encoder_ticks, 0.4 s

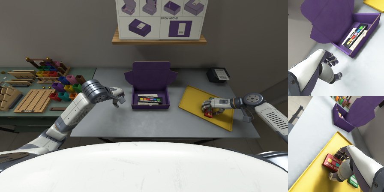R joints -19 65 6 94 102 -64 -76, 386 -446 819, 1 1 -100, 44 90 1, 59, tips 15 9 124, 21 84 126, 4 84 125, -13 85 122, -27 86 110. L joints 18 35 -32 137 31 -99 32, 398 147 922, -13 5 -99, -93 34 14, 34, tips 15 -22 124, 21 -71 125, 4 -71 125, -13 -71 121, -28 -73 110. Torso joints 729. Base. Head 0 57. Camera 120 0 1427, 54 0 -84, 0 -100 0
1827,2790,2115,3114,3213,1323,1185,59,15,9,124,21,84,126,4,84,125,-13,85,122,-27,86,110,2254,2451,1688,3601,2401,918,2409,34,15,-22,124,21,-71,125,4,-71,125,-13,-71,121,-28,-73,110,729,0,0,2048,2047,2700

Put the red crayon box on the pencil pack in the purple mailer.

1828,2790,2115,3114,3214,1323,1185,45,15,17,125,21,76,126,4,75,125,-13,76,122,-28,80,110,2254,2451,1688,3602,2401,918,2409,34,15,-22,124,21,-71,125,4,-71,125,-13,-70,121,-28,-73,109,729,0,0,2048,2047,2700
